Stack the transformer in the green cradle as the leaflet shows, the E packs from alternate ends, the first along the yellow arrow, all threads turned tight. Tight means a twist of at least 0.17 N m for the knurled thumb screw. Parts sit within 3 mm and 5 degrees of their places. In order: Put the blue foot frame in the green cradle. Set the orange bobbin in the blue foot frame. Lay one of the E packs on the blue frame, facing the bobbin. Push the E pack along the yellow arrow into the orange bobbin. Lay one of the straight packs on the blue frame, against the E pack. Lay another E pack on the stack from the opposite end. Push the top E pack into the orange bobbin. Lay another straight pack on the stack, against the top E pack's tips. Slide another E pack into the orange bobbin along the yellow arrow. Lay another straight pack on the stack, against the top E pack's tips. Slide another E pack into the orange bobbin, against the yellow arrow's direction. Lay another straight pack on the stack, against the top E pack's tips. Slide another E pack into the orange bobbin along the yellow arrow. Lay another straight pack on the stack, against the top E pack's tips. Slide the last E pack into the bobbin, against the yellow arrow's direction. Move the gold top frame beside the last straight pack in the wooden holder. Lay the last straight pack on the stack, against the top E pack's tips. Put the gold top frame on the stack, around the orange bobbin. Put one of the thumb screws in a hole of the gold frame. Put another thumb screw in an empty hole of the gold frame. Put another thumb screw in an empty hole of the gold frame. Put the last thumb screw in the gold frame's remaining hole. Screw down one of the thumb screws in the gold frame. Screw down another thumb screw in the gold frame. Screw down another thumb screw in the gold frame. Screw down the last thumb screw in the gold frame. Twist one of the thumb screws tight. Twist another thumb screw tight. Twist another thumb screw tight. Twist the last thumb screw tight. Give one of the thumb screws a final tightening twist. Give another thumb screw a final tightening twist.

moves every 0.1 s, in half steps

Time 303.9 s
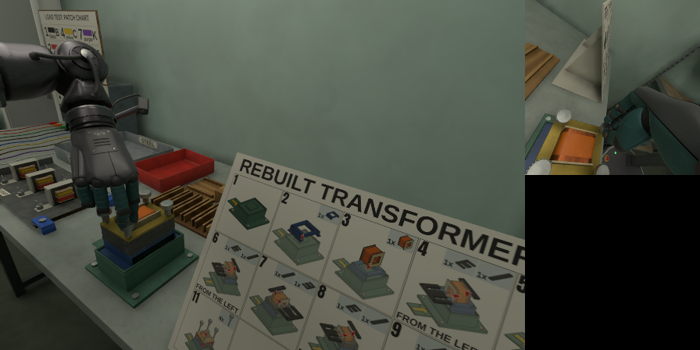C525 R450563340499600500571501429007t515537622i524558622m506560625r492531578l482532570e416513339

R499500498500384500500m500499498
R499500498502384499500m500498498
R499498498502384499500
R501498497502384499500
R502500499503386501500
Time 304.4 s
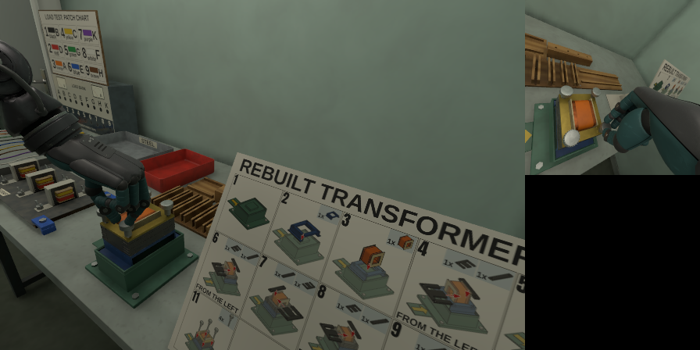C525 R449563340499600498595502532006t515537622i524558622m506558623r492531578l482532570e408513311

R503500498504388500500
R506498499503388498500
R504498500502388499500
R504498500503388501500
R506498501504386502500
